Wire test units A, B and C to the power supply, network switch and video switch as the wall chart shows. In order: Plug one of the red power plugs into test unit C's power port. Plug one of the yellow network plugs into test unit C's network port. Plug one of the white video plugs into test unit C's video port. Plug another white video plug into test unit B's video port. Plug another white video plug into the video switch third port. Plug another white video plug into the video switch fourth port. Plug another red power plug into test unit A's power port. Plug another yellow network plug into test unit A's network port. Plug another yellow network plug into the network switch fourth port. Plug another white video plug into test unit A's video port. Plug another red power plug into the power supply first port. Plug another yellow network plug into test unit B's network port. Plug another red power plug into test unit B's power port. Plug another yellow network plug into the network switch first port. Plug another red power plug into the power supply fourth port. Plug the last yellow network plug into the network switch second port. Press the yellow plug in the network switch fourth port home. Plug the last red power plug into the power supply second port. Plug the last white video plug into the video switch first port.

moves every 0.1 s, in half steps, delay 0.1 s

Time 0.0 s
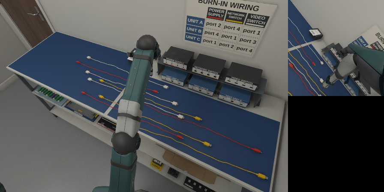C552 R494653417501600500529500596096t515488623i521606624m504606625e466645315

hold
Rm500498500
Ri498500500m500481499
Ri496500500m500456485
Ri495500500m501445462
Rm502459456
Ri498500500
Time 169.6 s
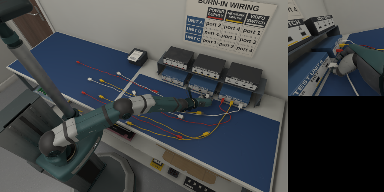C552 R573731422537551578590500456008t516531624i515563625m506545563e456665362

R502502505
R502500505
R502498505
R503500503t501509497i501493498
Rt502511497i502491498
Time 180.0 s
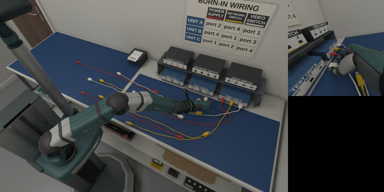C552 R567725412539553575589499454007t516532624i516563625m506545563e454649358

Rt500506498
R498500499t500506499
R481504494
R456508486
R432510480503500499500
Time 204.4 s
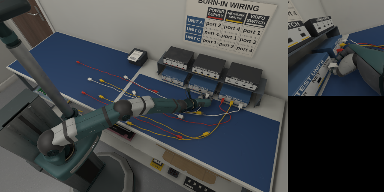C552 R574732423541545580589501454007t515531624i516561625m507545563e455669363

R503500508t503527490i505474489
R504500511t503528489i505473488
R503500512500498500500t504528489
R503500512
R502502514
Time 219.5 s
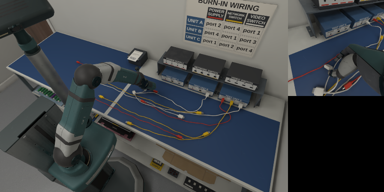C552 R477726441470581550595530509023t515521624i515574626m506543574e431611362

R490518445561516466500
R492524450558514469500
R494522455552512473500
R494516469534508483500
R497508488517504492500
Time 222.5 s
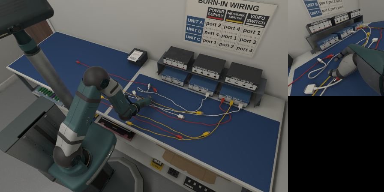C552 R474730428495552585600500505022t515522624i515573626m506543574e438620368

hold
R500502500500500500500
hold
R500486500t500502500i500496500
R500460500t501507499i501492499m500500499
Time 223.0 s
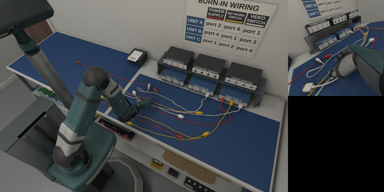C552 R474730427496552585600500505022t515522624i515572626m506543574e438619367

R515442496500502500500t500502499i500496499m500500501
R545436488498508499500t500501500i500500499m500500501
R575446479496514500500i500502500m500500501
R597462476496518500500
R606474474494518499500
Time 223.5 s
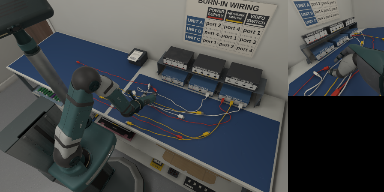C552 R486716424502553585600500497017t515525624i515569625m506543575e434609357

R607480472494518499500
R596482471496516500500
R575486475496512500500
R550490481496508500500
R525496489
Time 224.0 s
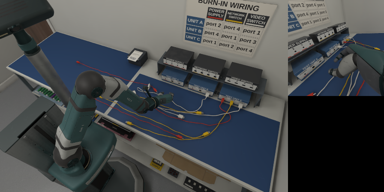C552 R510711418513557581599500484017t515525624i515569625m506543575e439608350

hold
hold
hold
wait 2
B493500500
B481500501
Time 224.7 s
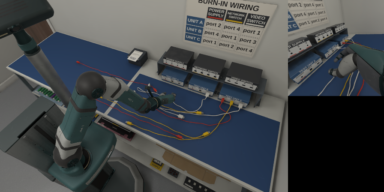C552 R512711417514558581599500483017t515525624i515569625m506543575e439608350

B466500502
B454500503
B446500503
B443500503
B443500503
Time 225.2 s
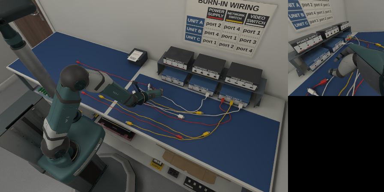C552 R489711431513558581599500484017t515525624i515569625m506543575e417609363

B447500503
B454500503
B466500502
B480500501
hold
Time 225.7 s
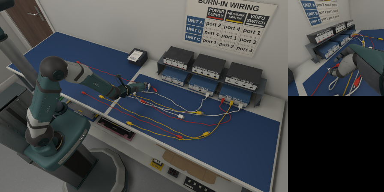C552 R470711443513558581599500484017t515525624i515569625m506543575e400609373

hold
hold
hold
R516530490500504500500 B500500500
R536562479500508500500
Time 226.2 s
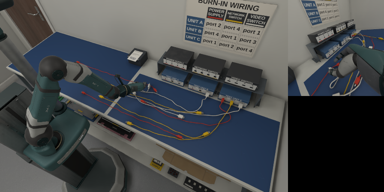C552 R470712443513558581599500484017t515525624i515569625m506543575e398609374

R541574477500508500500
R534564478500506500500
R520536485500504500500
hold
hold
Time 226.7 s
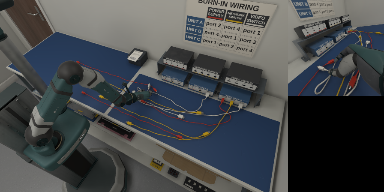C552 R478727438517558580598500479017t515525624i515569625m506543575e409619379

hold
hold
R506506529500496500500
R511512558500492500500
R513520563500492500500
R508522554500494500500
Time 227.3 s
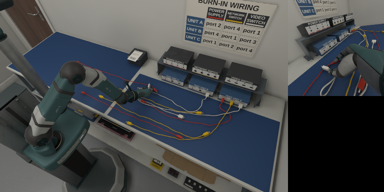C552 R480729446514558580598500482017t515525624i515569625m506543575e410622381

R506524536500496500500
R502524519
R500514509
R499504502501500498500
hold
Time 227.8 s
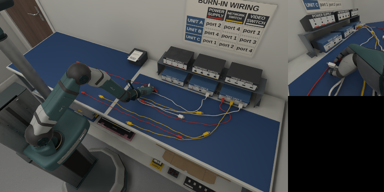C552 R481734453512558581599500485017t515525624i515569625m506543575e413629386

R501500498500500500500
Rt500505500i500496500
hold
Rt500505500
Rt500504500i500496500
Rt500504500
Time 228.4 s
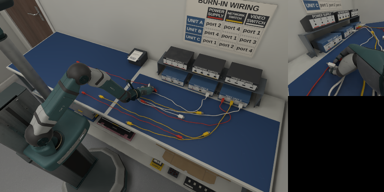C552 R481734453512558581599500485010t515529624i516565625m506543575e413629386

Rt500504500i500496500
Rt500504500i500496500
Rt499504500i500496500
Rt499504500i500496500
Rt500504500
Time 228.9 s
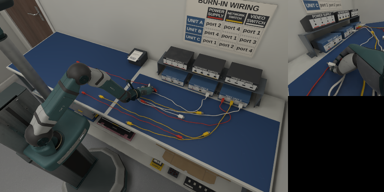C552 R481734453512558581599500485002t515535624i516560625m506543575e413629386

Rt501504498i501495498m500500499
Rt501510496i502490496m500500497
Rt502515494i503485494
Rt501514495m500500497
Rm500500497
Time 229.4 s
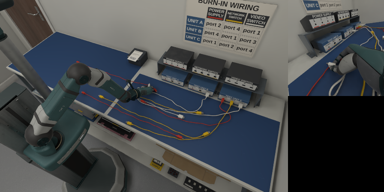C552 R481734453512558581599500485000t516537624i516558625m506544572e413629386

Rm500500497
R500498500m500500497
R500484500
R498470499m500500497
R498464499
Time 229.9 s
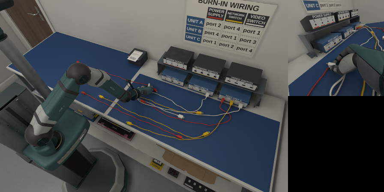C552 R481732453512558581599500485000t515537624i517558625m507544568e412627385

R500468500t502513495m500500497
R500480500
R500492500m500501497
hold
hold
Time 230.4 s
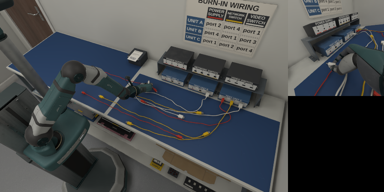C552 R481726453512558581599500485000t515538623i517558625m507544564e410624384

R467494509500496500500
R435486517500490500500
R416484521500488500500
R408490524502486501500
R406500523504486500500
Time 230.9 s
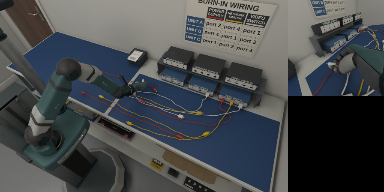C552 R469724456507558581600500491000t515538623i517558625m507545563e405620385

R402510522504486500500
R402516522506486501500
R405520521508486501500
R418528520506486501500
R437532522504488500500
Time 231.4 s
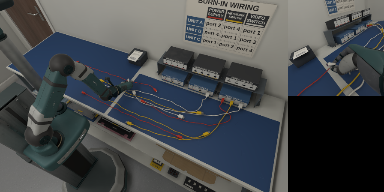C552 R443727461496554584600500504000t515538623i517558625m507545563e397618391

R464536521
R485534519502496501500t503512496
R495520511
R498506504
hold
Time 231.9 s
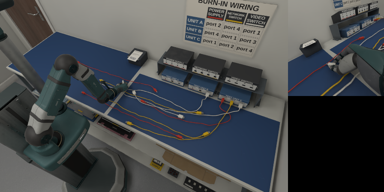C552 R435735466491552585599500510000t516538623i517558625m507545563e397625398

hold
hold
hold
hold
hold
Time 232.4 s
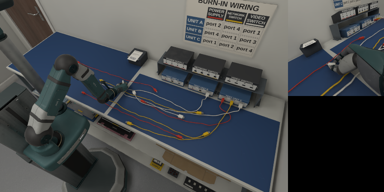C552 R434735466491551585599500510000t516538623i517558625m507545563e397625398

hold
R496500500t502509497i501490496
R494500499t500503499i500497499
R492500499500498500500t500499500i500501500
R492500499t500496500i500503500
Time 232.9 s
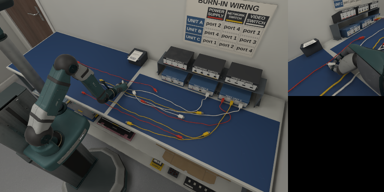C552 R433735466491552585599500511000t516537623i517560625m507545563e397625398

R492498499t500493500i500504500m500500501
R491498500t500484501i499513500m500500502
R491498500500498500500t500487501i499511500m500500506
R492498499i499507500m500500506
R490498498500498500500m500500506
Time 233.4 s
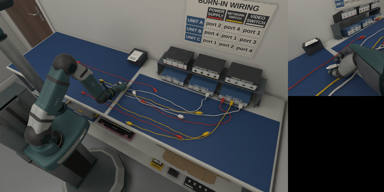C552 R431734466490552585599500512021t516523624i516572625m507544567e396625398

R487496499m500499505
R489488495m500499504
R492482488
R504480467500504500500m500500502
R516482446500510500500
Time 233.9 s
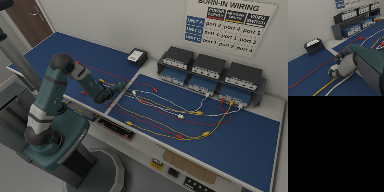C552 R429732463489552585599500512022t516521624i516572625m507543573e394622397

R517490438500510500500
R515498443500510500500
R509502465
hold
R503500499500500500500
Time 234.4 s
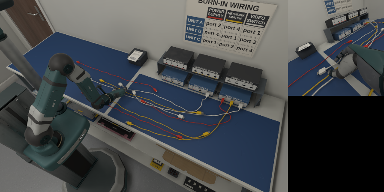C552 R433730450496552585600500505022t516521624i516572625m507544574e397618391

hold
R500500500
hold
R507488494492498499500t500503500i500498500m500500499
R524464487476496496500t500507499i500494499m500500498
R539442478459492494500t499500500i499500500m499500500
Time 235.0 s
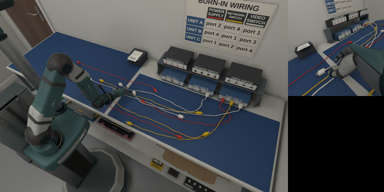C552 R435727449496559581600499506019t516524624i516570625m507544573e395613386

R548426471448488494500i500502500
R549424470448484494500m500500501
R541438473457486498500
R528460482471490500500
R512484492
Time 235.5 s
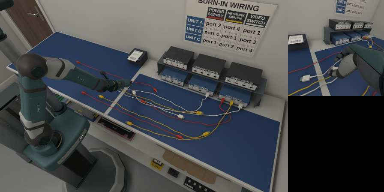C552 R445712442491585553598499517021t515522624i516572625m506544574e385600369

hold
hold
hold
B503500500
B512500500
B525500499
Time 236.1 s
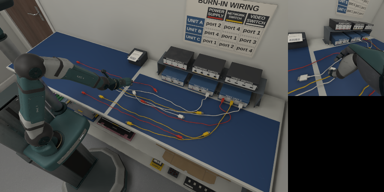C552 R446711441491586550598500518021t515522624i516572625m506544574e384599368

B538500498
B548500498
B556500498
B560500498
B562500498
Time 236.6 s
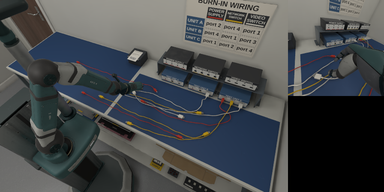C552 R466711430491586550598500518021t515522624i516572625m506544574e403599357

B560500498
B555500498
B548500498
B538500498
B526500499
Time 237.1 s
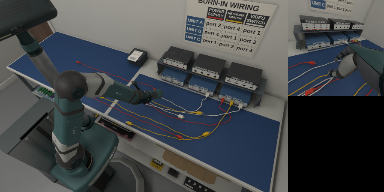C552 R496711412491586550599500517021t515522624i516572625m506544574e434599339

B512500500
R497498501 B503500504
B499500515
B499500529
R500500500 B500500542
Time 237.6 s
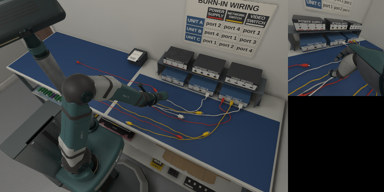C552 R497711413490586550598500520021t515522624i516572625m506544574e435599339

B500500553
R499500502 B500500562
B500500568
B500500573
R498500499 B500500574
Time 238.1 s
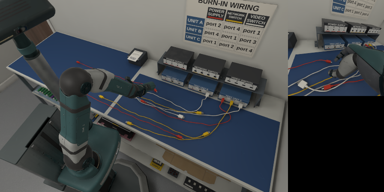C552 R477711431480586547592500539021t515522624i516572625m506544574e431599346

B500500573
B500500570
B500500564
B500500556
B500500546
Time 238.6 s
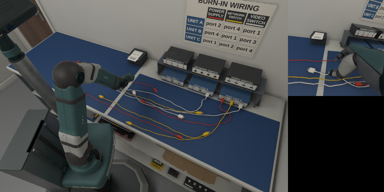C552 R441711449468586539577500564021t515522624i516572625m506544574e421599355

R501498498 B500500533
R503498499 B500500520
hold
hold
R502502501 B500500500
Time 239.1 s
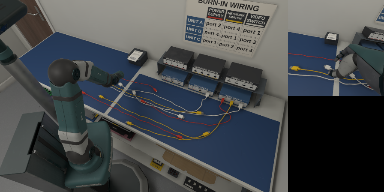C552 R429711453464586536571500570021t515522624i516572625m506544574e419599357

R511518500500502500500
R523538502500504500500
R533556504500506500500
R537564506500506500500
R534556502500506500500
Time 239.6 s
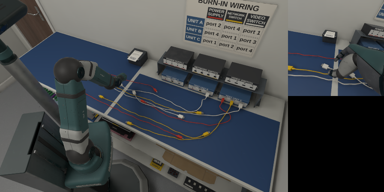C552 R433718453466586537573500568021t515522624i516572625m506544574e421602363

R526542501500504500500
R515522500
hold
R503500497500500500500
hold
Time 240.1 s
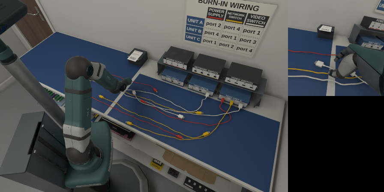C552 R439728454467586538575500566021t515522624i516572625m506544574e425608370

hold
hold
R479500528500494500500
R460502554502490501500
R460520554502492501500
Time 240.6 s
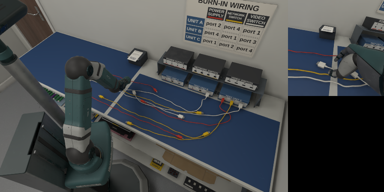C552 R436728458466586537573500568021t515522624i516572625m506544574e424609371

R469534539502494501500
R484536521
R494530508
R498518499500500500500
hold
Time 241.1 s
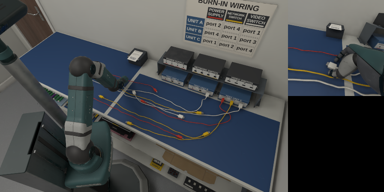C552 R431735465464586536571500571021t515522624i516572625m506544574e423616380

hold
hold
Rt499504500i499496500
hold
Ri500496500
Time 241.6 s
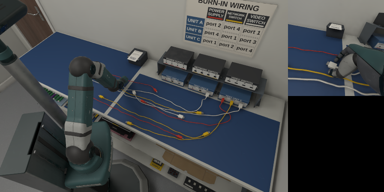C552 R430735465464586536571500571018t515524624i515570625m506543574e423616380

Rt500504500i500495500
Rt500504500
Rt500499500i500496500
Ri500495500
Rt500499500
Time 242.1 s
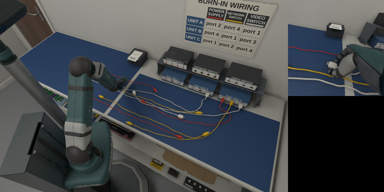C552 R430735465464586536571500571015t515524624i515564625m506543574e423616380

Ri501495500
Ri501494500
Ri501494500
Ri500494500
Ri501494500
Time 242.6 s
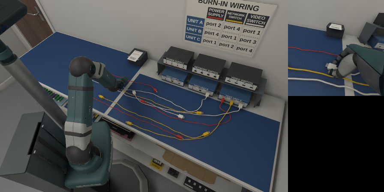C552 R430735465464586536571500571012t516524624i516558626m506543574e423616380

Rt500506499i501494498
Rt501513497i502489495m500500497
Rt501518495i502486493
Rt501517496m500500497
Rt501517496m500500497
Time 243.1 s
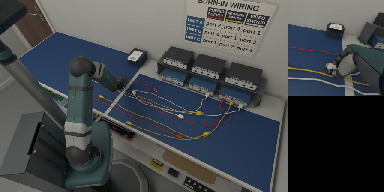C552 R430735465464586536571500571010t516525624i516555625m507544571e423616380

R504490502m500500497
R504468502m500500497
R503460499t501514497i502488496m500500497
R501476498t500509499i501492498m500500497
Rt500507499i501494498m500500497
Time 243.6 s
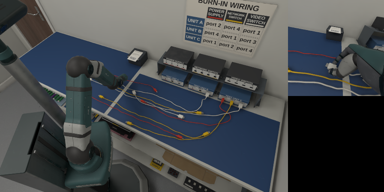C552 R430730465464586536571500571010t516526624i516556625m507544567e422613377

Ri501493498m500500497
Rm500501498
R504498495498506505500
R513498486492524523500
R520502480487542538500
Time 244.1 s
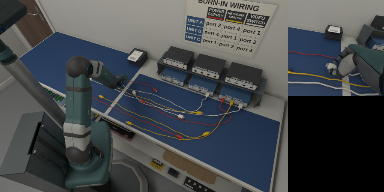C552 R431729465462585536574504568011t515525624i516557626m507545564e422612376

R520508485484550545500
R512516499484546539500
R499522522490524522500
R490522533496504505500
R493512521
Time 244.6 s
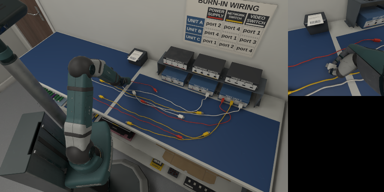C552 R433733466450576542586535538011t515525624i516557626m507545564e424613377

R498502505500498500500
hold
hold
Rt501506499i501493498
Rt500503499i500497499
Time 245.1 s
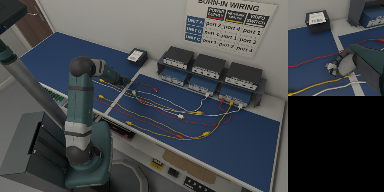C552 R432734467450576541585535539011t515525624i516557626m507545564e423615379

Rt500499500i500501500
Rt500497500i500503500
Rt500495500i499505500
Rt500490500i499516499m500500502
Rt500494500i499513500m500499507
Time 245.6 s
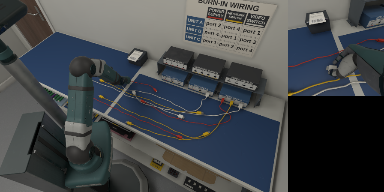C552 R432734467450576541585535539017t515521624i515561626m507545564e423615379

Rt501500500m500500505
R500500500500500500500t501504500m500500502
R504480502i500504500m500500502
R507454499503502499500i500505500
R513462475525502494500t500501500i500501500m499499505
